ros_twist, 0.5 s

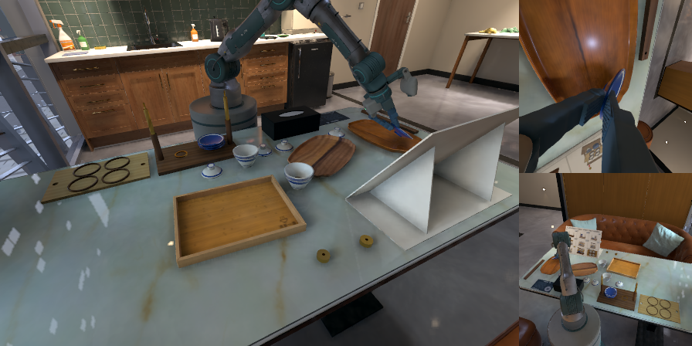R 746 229 816, 40 40 -82, 58 58 57, 4. Base. Camera 988 -703 1187, -60 57 -56, 71 71 -3

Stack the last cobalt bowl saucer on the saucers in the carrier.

twist: {linear: {x: -0.061, y: -0.174, z: 0.177}, angular: {x: 0.06, y: -0.06, z: -0.03}}
gripper: {position: 0.000}
cmd_vel: {linear: {x: 0.000, y: 0.000}, angular: {z: 0.000}}
